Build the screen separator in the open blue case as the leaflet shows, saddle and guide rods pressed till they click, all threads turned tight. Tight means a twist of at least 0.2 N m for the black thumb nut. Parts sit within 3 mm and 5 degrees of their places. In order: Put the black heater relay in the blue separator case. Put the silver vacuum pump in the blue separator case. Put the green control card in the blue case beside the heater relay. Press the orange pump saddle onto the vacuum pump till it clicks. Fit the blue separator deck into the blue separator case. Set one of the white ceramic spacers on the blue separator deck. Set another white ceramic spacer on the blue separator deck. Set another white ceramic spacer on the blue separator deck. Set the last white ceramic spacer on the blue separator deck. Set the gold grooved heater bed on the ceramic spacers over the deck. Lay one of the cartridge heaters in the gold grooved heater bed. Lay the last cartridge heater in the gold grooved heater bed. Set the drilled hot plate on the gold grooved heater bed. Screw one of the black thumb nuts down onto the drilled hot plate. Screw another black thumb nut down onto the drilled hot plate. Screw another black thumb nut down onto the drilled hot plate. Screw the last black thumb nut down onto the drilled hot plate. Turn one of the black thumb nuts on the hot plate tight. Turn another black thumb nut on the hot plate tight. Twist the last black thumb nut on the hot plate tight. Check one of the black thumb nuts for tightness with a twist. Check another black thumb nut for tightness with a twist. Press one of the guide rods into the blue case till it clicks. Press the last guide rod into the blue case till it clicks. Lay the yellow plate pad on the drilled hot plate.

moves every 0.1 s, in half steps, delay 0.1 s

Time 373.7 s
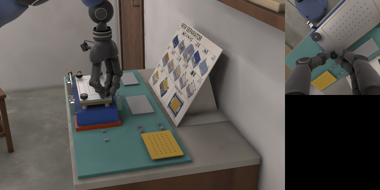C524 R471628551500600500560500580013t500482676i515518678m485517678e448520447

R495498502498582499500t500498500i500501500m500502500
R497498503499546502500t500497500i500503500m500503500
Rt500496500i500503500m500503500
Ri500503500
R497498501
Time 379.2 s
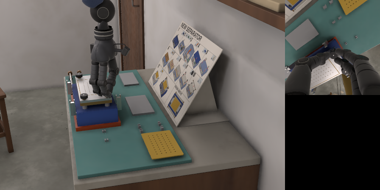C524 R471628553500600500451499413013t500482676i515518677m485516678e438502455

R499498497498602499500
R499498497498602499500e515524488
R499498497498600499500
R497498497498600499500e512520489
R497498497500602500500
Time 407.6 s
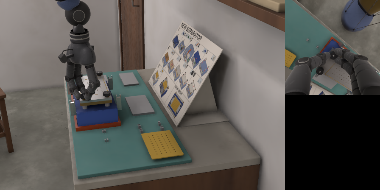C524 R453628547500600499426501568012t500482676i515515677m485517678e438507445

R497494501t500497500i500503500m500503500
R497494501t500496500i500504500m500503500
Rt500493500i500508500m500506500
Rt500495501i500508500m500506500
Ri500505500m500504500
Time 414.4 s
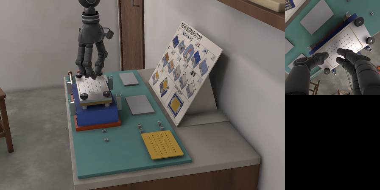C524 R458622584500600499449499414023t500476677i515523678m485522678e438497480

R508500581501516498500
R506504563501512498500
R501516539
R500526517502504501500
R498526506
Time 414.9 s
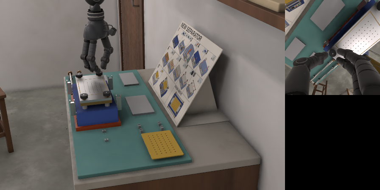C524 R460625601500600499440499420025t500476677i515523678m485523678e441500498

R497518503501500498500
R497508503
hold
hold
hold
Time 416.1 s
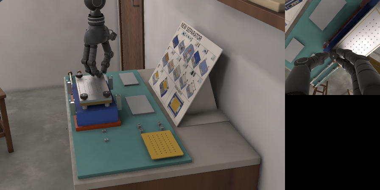C524 R461628601500600499440500420018t500479677i515520678m485520678e443503498

Rt500501499i500499499m500498499
Rt500513495i500490496m500490496
Rt500524488i500481492m500480492
Rt500532483i500475489m500474489
R497496501500502500500i500476489
R497498501500514500500i500476489
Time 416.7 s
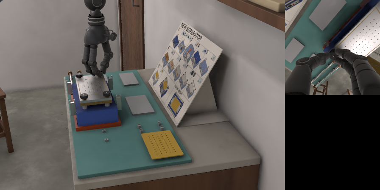C524 R461628601500600499440500420011t500482676i515516678m485517677e443503499

R497498501500530500500m500477490e508510496
R497498501500538500500
R498498499500536500500
R497498501500522500500
R497498501
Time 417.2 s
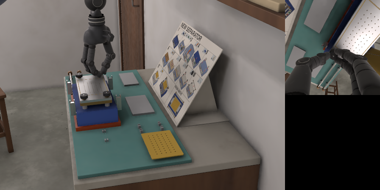C524 R461628601500600499423500437010t500483676i515515677m485516677e445505498

R497498501500502500500
hold
R497498501500504500500
R497498501500520500500
R497498501500538500500
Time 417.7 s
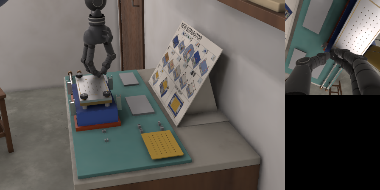C524 R461628601500600499420499440010t500483676i515515677m485516677e445506497

R497498501500546500500
R497498501499548497500e510512497
R497498501499550497500
R497498501500548500500
R497498501500530500500
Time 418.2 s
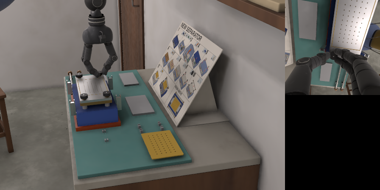C524 R461628601500600499403500474010t500483676i515514677m485517677e448509496

R497498501500512500500
hold
hold
R497498503498518499500
R497498503498532499500
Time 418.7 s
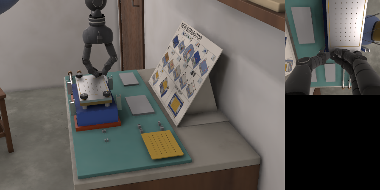C524 R461628600500600500401500487010t500483676i515514677m485517678e449510495

R497498503499540497500e506510500
R497498501501538498500i500479490m500476489
R497498503500526500500
hold
hold
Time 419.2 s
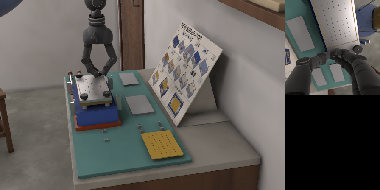C524 R461628600500600500401500513010t500483676i515512677m485519678e450512495

Rt500523489i500486494m500479492
R496496505t500508497i500495498m500493498
Rt500499500i500501500m500501500
R496494505t500498500i500502500m500502500
Rt500497500i500503500m500503500
Rt500497500i500504500m500504500
Rt500494500i500511500m500506500
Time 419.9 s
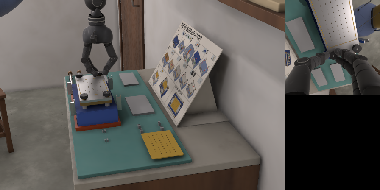C524 R461628600500600499401500515017t500479677i515515678m485522678e450512495

Rt500494500i500512500m500503500
Rt500496500i500512500
Ri500504500
R497494501i500499500
R497480501
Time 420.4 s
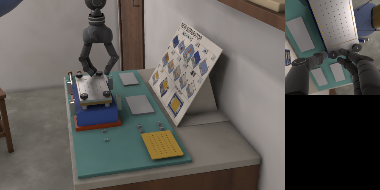C524 R461628601500600499401500515031t500473677i515528678m485526678e450512495

R499470497500502500500t500503500i500497500m500497500
R501470485500510500500t500503499i500499500m500498499
R505478468498522499500t500510497i500494499m500492498
R511488443499536497500t500503499i500499500m500498499e492488449
R516494423501548498500t500508497i500494498m500493498e483476433
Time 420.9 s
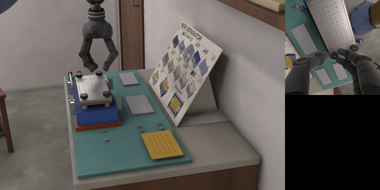C524 R462622596500600499403500526021t500479675i515523677m485521677e449510491

R519496409500558500500t500496502i500500501m500503501e488486418
R519496403500564500500e499508411
R521500402497564501500e503520406
R519500401497564501500m500502501e495514411
R519498409498560499500e476490422
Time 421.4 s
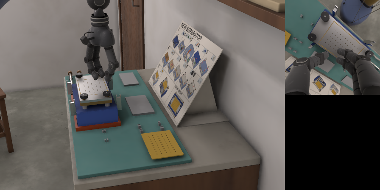C524 R467622570500600499431500572024t500476676i515523678m485523678e446508469

R514498416498554499500e475488430
R511498432498546499500e485502440
R509506448498534499500e497516453
R506520470498520499500e504518476
R501526490
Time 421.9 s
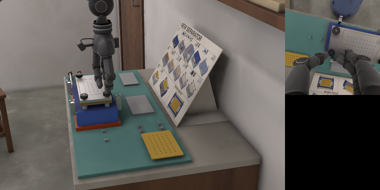C524 R471623552500600499466501594024t500476677i515523678m485523678e442508451

R497524501500502500500
R497516503
hold
hold
hold
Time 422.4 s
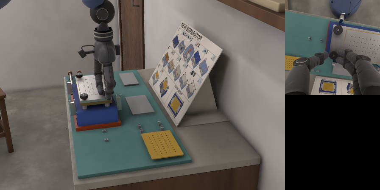C524 R471628551500600500468500595024t500476677i515523678m485523678e443512450

hold
hold
hold
hold
R497498501498498499500t500504500i500496500m500496500
Rt500505500i500495500m500495500
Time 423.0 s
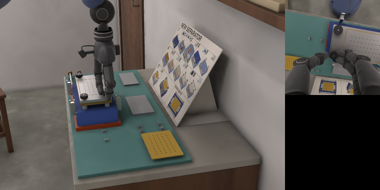C524 R471628551500600500468500595024t500476677i515523678m485523678e443512450

Rt500505500i500495500m500495500
Rt500505500i500495500m500495500
Rt500500499i500495500m500495500
Rt500506497i500495498m500495498
Rt500518492i500486494m500487494
Rt500529486i500478490m500479490
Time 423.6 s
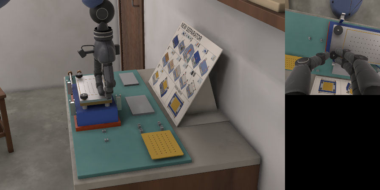C524 R471628551500600499467501595014t500481676i515517678m485518678e443511450

R498498499500504500500t500531484i500477489m500477489
R497498501500516500500i500477489m500477490
R497498501500530500500i500476489
R497498501498536499500
R497498503498536499500i500477490e504506499
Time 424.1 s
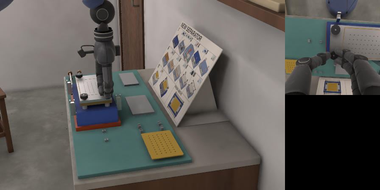C524 R471628551500600499481501598010t500484675i515516677m485517677e444512449

R497498503500524500500
hold
hold
R497498501498518499500
R497498501498534499500
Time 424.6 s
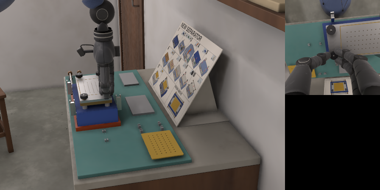C524 R471628551500600499495501600010t500483675i515515677m485517677e444513449

R497498503500540500500
R497498501500538500500e505508498
R499498502500526500500
Rt500529485i500479490m500475489
R497498501500500500500
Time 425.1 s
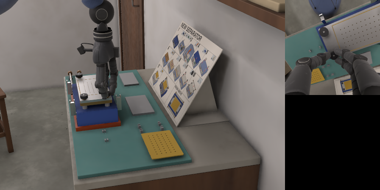C524 R471628551500600500521500598011t500483676i515514677m485518678e445514449

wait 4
R497496501t500525488i500482492m500478491
Rt500511496i500492497m500490497
R497494501t500499500i500501500m500501500
R497492501t500498500i500502500m500502500
Rt500497500i500503500m500502500
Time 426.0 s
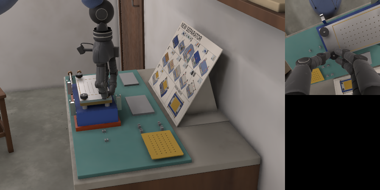C524 R471628551500600500519500598014t500482676i515516678m485520678e445514448

Rt500497499i500503499m500503499
R499496502t500493500i500508500m500505500
Ri500509500m500505500
Ri500509500m500503500
Ri500503500
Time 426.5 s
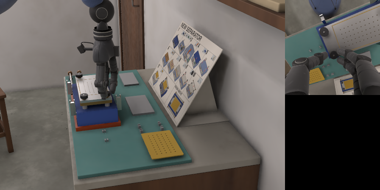C524 R471627551500600500520500598028t500474676i515525678m485525678e445514448

R497490501
R497472503500498500500i500498500e487480502
R493466508500486500500i500500501e480466510
R486472516500464500500t500506498i500496499m500495499e483468518
R482484528500442500500t500502500i500498500m500497500e492480523
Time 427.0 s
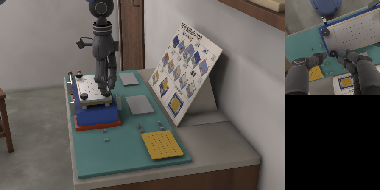C524 R470623552500600500513500599030t500473676i515526678m485526678e442510449

R478494533500428500500t500507498i500494498m500495498e497484528
R478498535500422500500t500514495i500488496m500489496e497484528
R476496534501420498500t500501500i500499500m500499500e497484528
R475498536500420500500t500505499i500496500m500495500e497484528
R475498536502418501500t500491504i500506503m500506503e496484530
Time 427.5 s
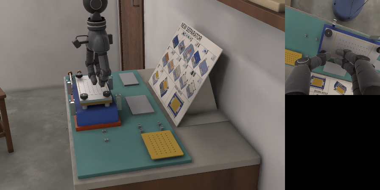C524 R465622560500600499448501586012t500483673i515518676m485518676e440504457

R477498536502418501500e496484530
R478496535502420501500e494484530
R475498536500420500500t500497501
R475498536500420500500
R475498536502420501500e493486532
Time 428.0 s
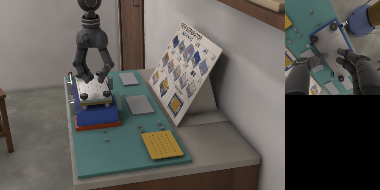C524 R459622569500600499404500528024t500476677i515523678m485522678e438499466

R478496535502420501500e490484530
R478496535503420499500e489482532
R475498536503420499500e490484535
R475498536500420500500e490484535
R475498536500418500500e488486536
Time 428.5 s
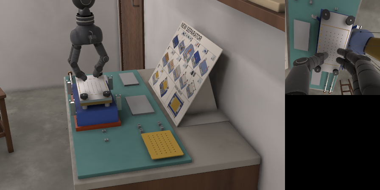C524 R453622578500600500410500457024t500476677i515523678m485522678e435493476

R478498535502420501500e486484533
R476498534502420501500
R476498534500420500500
R475498536500420500500
R477498536502420501500e481484536
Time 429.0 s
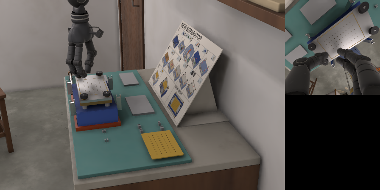C524 R448622587500600499462499407024t500476677i515523678m485522678e431488486

R476498534502418501500
R476500534502420501500
R476500534502422501500
R479508529500436500500e486490535
R487522519501460498500e497500528
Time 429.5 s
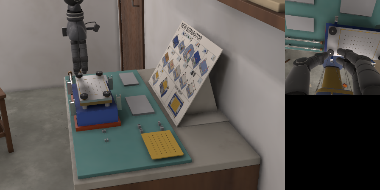C524 R442623595500600499533500406024t500476677i515523678m485522678e425484496

R492528510500482500500e511510517
R497524503502494501500
R499514502
hold
R496498501
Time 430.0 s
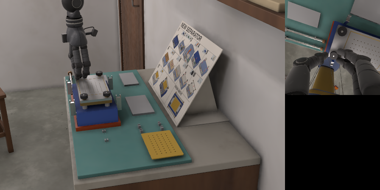C524 R441628597500600500545500411024t500476677i515523678m485522678e426485501

hold
hold
R499498502498500499500
Rt500504500i500496500m500496500
Rt500505500i500495500m500495500
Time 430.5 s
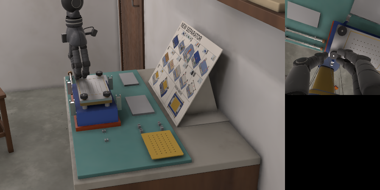C524 R441628597500600499545499411024t500476677i515523678m485522678e426485501

Rt500505500
Rt500505500i500495500m500495500
Rt500501500i500499500m500499500
Rt500512495i500491497m500491497
R497498501t500523488i500482492m500482492
Rt500531483i500476489m500475489
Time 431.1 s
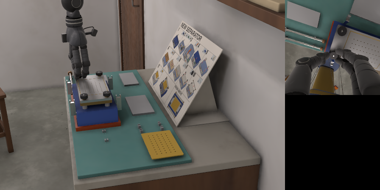C524 R441628597500600499545499411013t500482676i515518678m485518678e426485501

R497496501500502500500
R497496501500516500500m500476489
R497498501500530500500
R497498501500538500500
R497498501500536500500
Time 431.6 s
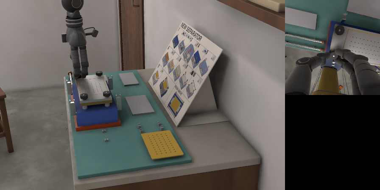C524 R441629597500600499533499405011t500483676i515516677m485517677e427486501

R497498501500524500500
hold
hold
Rt500523489i500484493m500481492
R497496501t500508497i500494498m500493498
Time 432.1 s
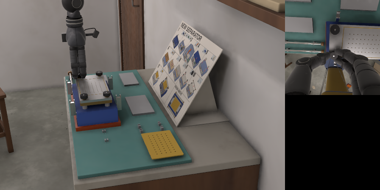C524 R441629597500600499520499402011t500483676i515516677m485517677e429487500

R497494501t500499500i500501500m500501500
R497492501t500498500i500502500m500502500e496496501
Rt500497500i500503500m500503500
Rt500497500i500504500m500504500
Rt500494500i500507500m500506500
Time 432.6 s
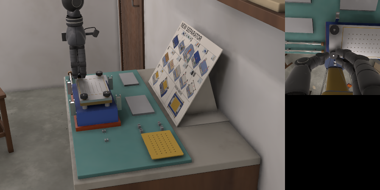C524 R441628597500600499519499402018t500479676i515519678m485520678e428486500

Ri500507500
Rm500503500
Ri500502500
R497490501t500499500
R497476501
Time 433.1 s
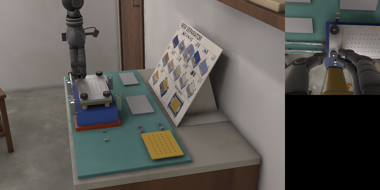C524 R441628597500600499519499402029t500474676i515526678m485525678e428486500

R503470503500508500500t500501500m500499500
R513474505500520500500t500509497i500494498m500493498
R527484507498538499500t500502500i500499500m500498500
R543492511498556499500t500510497i500492498m500492498
R552498514498566499500t500497502i500500502m500501501e527526507
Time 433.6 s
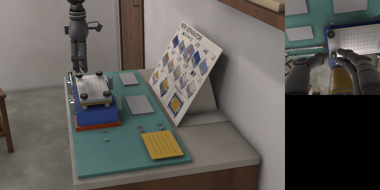C524 R446622598500600499499499400022t500478675i515523677m485522677e428486498

R555500513499570497500t500503499i500498500m500497499e527528507
R550500513499566497500t500495502i500502501m500503501e526528509
R542504512501558498500e527528507
R531512509501542498500m500503501
R513522505501522498500
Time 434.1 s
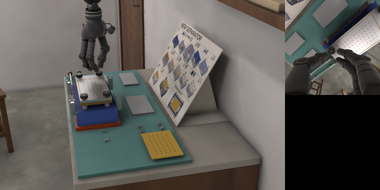C524 R459623601500600499445499417022t500477676i515522677m485522678e434493500

R501526503498508499500
R497520501
R497512501
R497504501
hold
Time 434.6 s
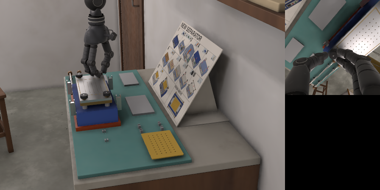C524 R460628601500600499440499420024t500476676i515522677m485523678e438497502

hold
R499498502501500498500
Rt500504500i500497500m500496500
Rt500505500
Ri500496500m500495500
Rt500505500i500496500m500495500
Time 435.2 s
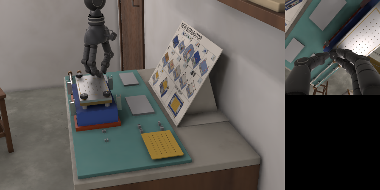C524 R461628601500600499440500420018t500480676i515520678m485520678e438497501

Rt500499500m500499500
Rt500499500i500496501m500501500
Rt500506498i500497499m500495499
R497498503t500519492i500488495m500486495
Rt500530486i500480491m500477491
Rt500527487m500479491
R497498501500502500500m500479491
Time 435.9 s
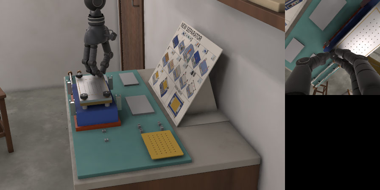C524 R461628601500600499440499420011t500483676i515516677m485517678e438497502

R497498501500514500500t500527486i500479491m500478490
R497498501500530500500t500528485i500478490m500477490
R498500499500538500500t500530484i500477490m500476489
R498500499501536498500i500478490
R497500501501524498500m500475489
